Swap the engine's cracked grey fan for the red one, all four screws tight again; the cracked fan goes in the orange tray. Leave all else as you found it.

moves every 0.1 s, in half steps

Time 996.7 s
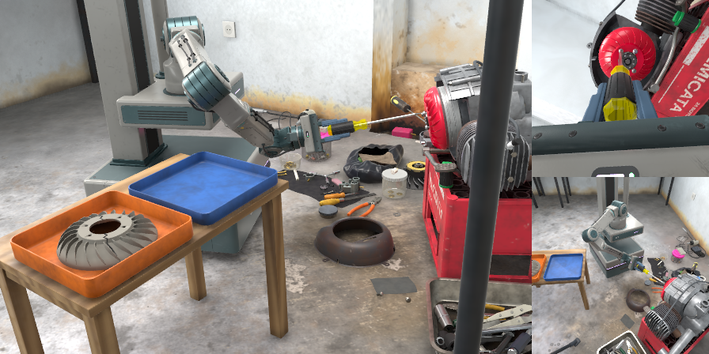C524 R552634636597482486510587452031e459583590

R501500498389522515500
R501502498389522515500
R500500497388522514500
R500500497388522514500
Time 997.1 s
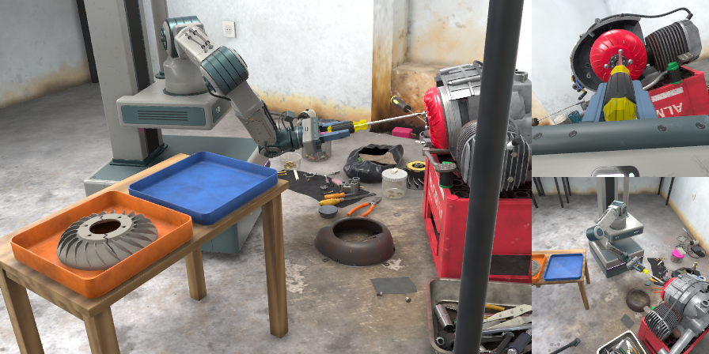C524 R552634635597481486490519402031e471575594

R500498497389522515500
R500498497397520516500e550466524
R501498498431514510500
hold
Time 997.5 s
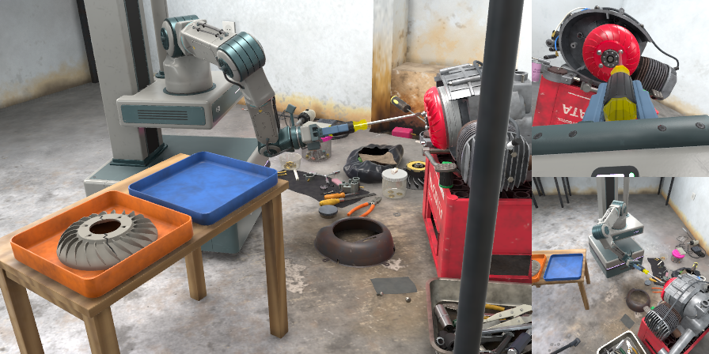C524 R552634635597482486479453414031e481569598

hold
R500500500500500500500
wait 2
R500498500
hold
R501498498501500498500
R504500498
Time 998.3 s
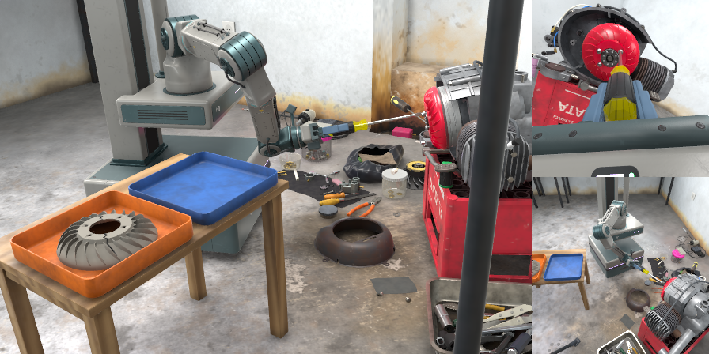C524 R552634635597482486479452415031e481569598

R507500498
R508498499
R508498499
R500500500
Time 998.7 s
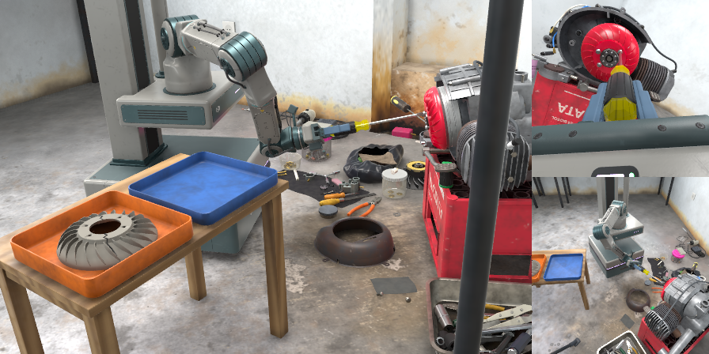C524 R553634634597481486479452415031e481569598

hold
hold
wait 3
R497496498457508507500
R496494495422514513500
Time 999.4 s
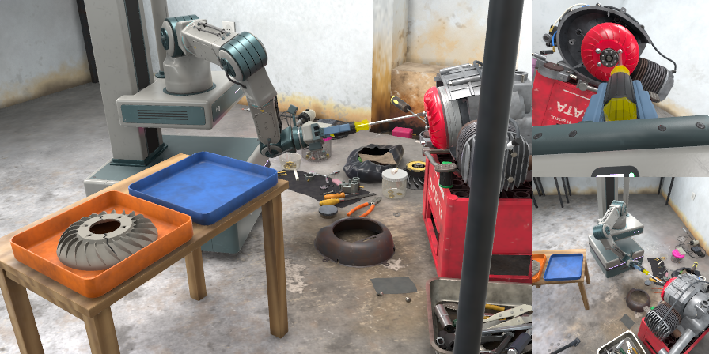C524 R553634634597481486478451416031e482568599

R501494496434512510500
R504496498472506504500
R504500501
hold
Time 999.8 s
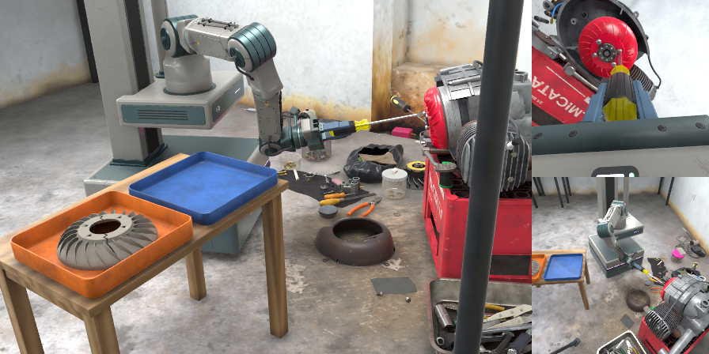C524 R552633634597482486477422441031e487565602

R505502504
hold
R504500505
R505500504
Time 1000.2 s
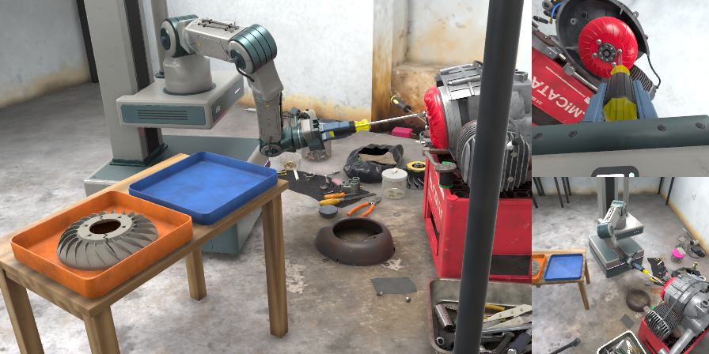C524 R553633634597482485476423441031e487566602

R504500505
hold
R499502504
R500502503
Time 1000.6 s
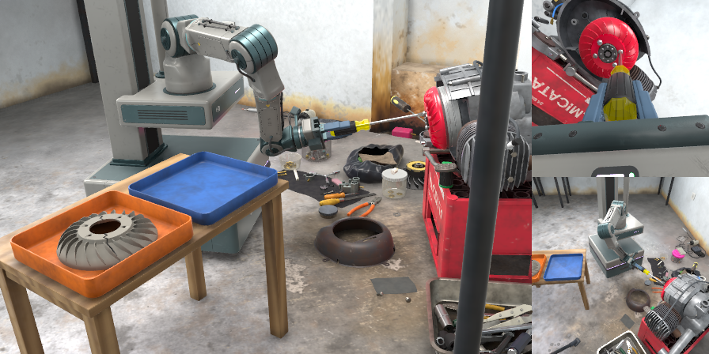C524 R553634635597482485476423441031e488566603

R503500500
R506496495
hold
R502496497
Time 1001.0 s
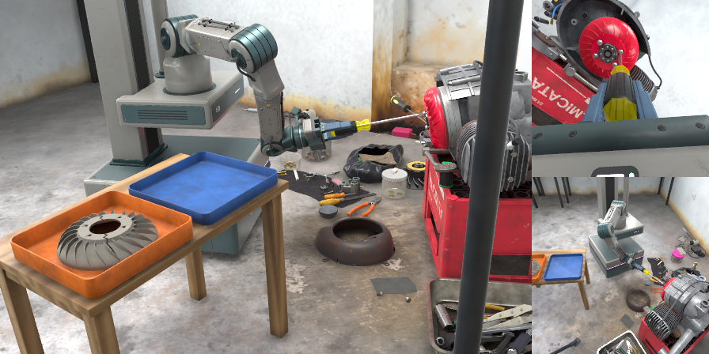C524 R553633634597482486477423441031e488565603

R504498498500498500500
hold
hold
R503498502543492493500
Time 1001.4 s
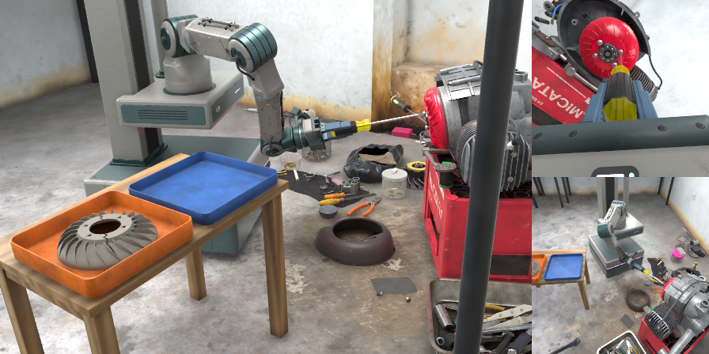C524 R553633634597482486477423441031e488565602

R502498504585484488500
R502498504611480485500
R502498504611478485500e435540467
R502500504612478483500
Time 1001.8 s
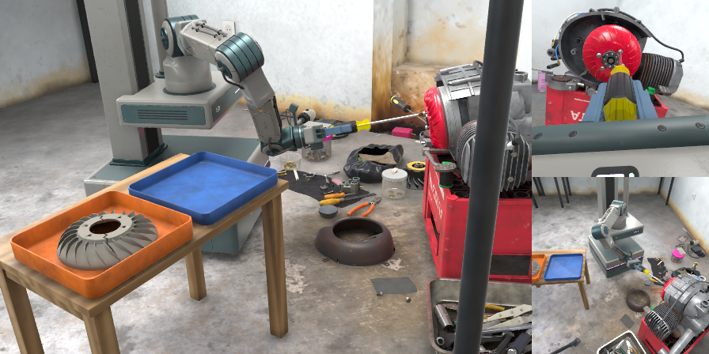C524 R554634635597483486482478404031e477571596

R502498504612478483500
R502498504612480483500
R502496504611480485500
R503496502611478485500
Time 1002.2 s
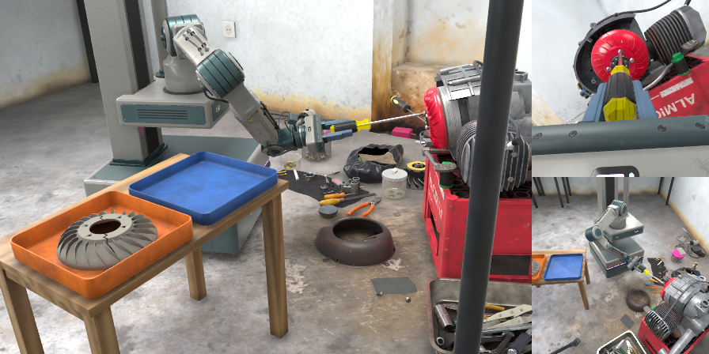C524 R554634635597483486497553415031e466579592

R502496501611478485500
R502496501612478483500e441548492
R502496501612480483500
R502496501611480485500
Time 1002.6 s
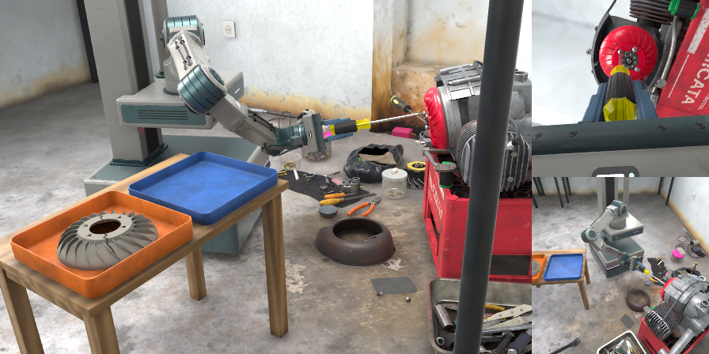C524 R554633635597483486514597478031e454587590

R501496498609480483500
R501496498612478483500
R501496498603480484500
R501496498569488490500
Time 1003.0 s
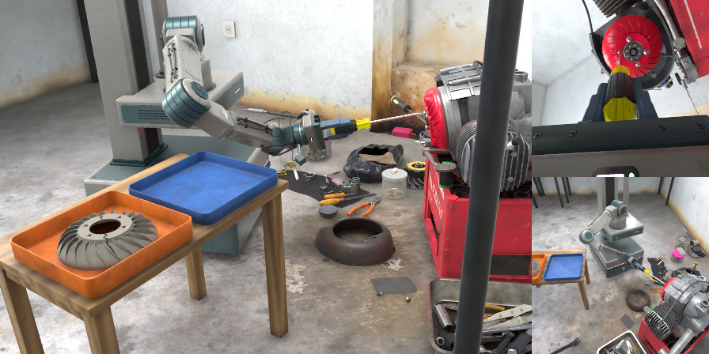C524 R554632635598483486522582552031e444595590

R500498500
R494500501504498498500
R488502503493500499500
R488504503452508506500
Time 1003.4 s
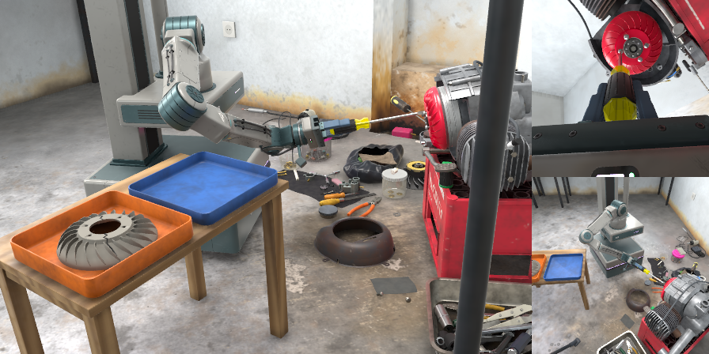C524 R553633635597482487522576561031e442596590

R494502501407518512500
R501502498379522515500
R502502497377524516500
R501502498375524517500
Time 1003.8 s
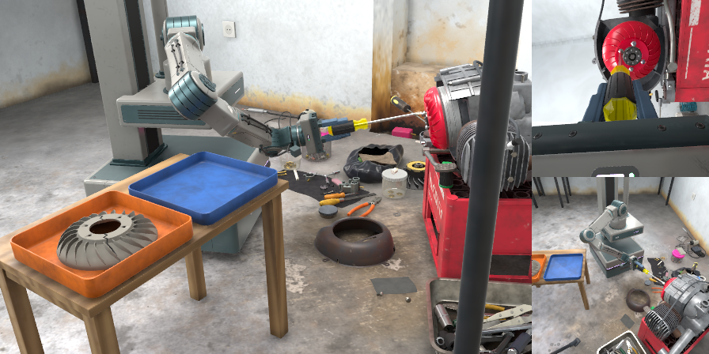C524 R552633635597482487517598492031e451588589

R503502500375524517500
R503500500375524517500
R503502500377524516500
R501500498377524516500
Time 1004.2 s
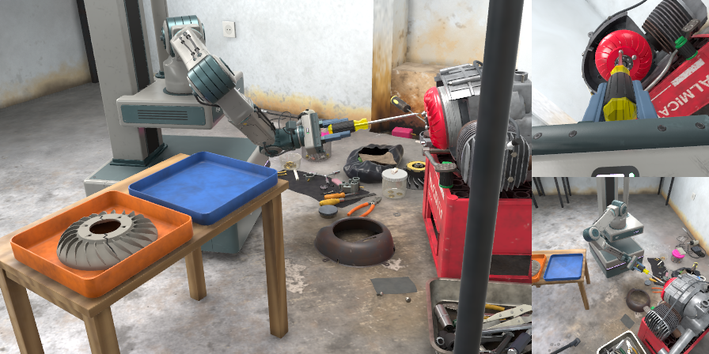C524 R552633635597482487500558418031e463580591

R501500498375524517500
R501500498375524517500
R502500501375524517500
R502500501377524516500
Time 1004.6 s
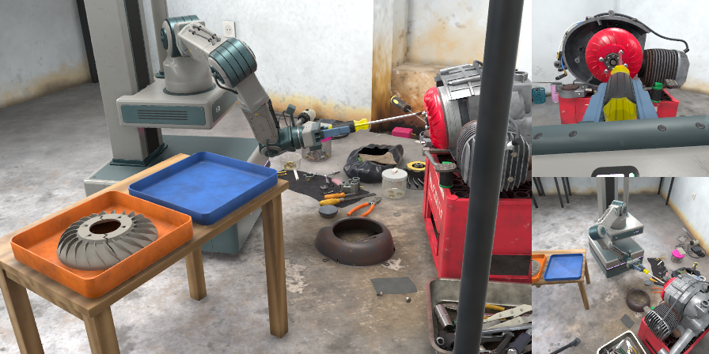C524 R552634635597482487482474405031e477571596

R500500500384522516500e561470532
R504500498416516511500
R506498499452510506500
R504502498482504504500
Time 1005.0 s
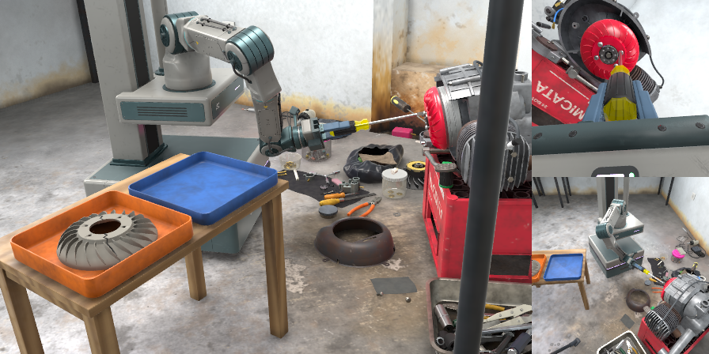C524 R553634635597482487477424439031e486567601

R501496496
R499496494
R501496496501502498500
R501496496
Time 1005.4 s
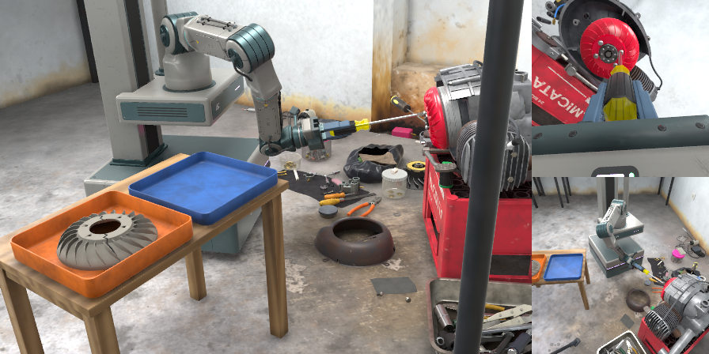C524 R553633634598483487478422441031e486565601

R501496496
R501496496
R501496496
R504498498
